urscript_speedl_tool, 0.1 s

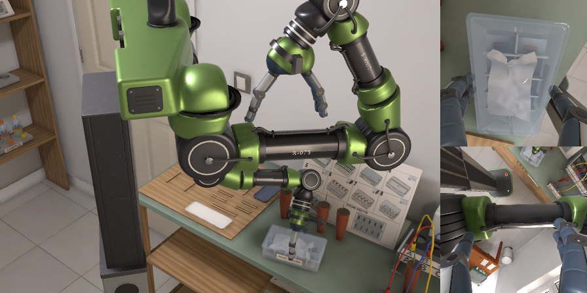R 130 483 892, 0 100 0, 98 0 21, 126, tips 0 -75 146, 12 74 147, -12 74 147. L 260 1222 1303, 1 100 0, -39 1 -92, 118, tips 0 66 145, 12 -69 146, -12 -69 146. Base. Camera 2128, 0 54 84, 100 0 0

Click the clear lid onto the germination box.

speedl(in_tool([0.000, 0.000, 0.000, 0.00, 0.00, 0.00]), a=5) # right
rq_move(0) # right
set_thumb([0.000, 0.000, 0.000]) # right
set_index([0.000, 0.000, 0.000]) # right
set_middle([0.000, 0.000, 0.000]) # right
speedl(in_tool([-0.001, 0.003, -0.006, 0.00, 0.00, 0.00]), a=5) # left
rq_move(46) # left
set_thumb([0.000, 0.000, 0.000]) # left
set_index([0.000, -0.010, 0.000]) # left
set_middle([0.000, 0.000, 0.000]) # left
set_base([0.002, -0.002, 0.00])
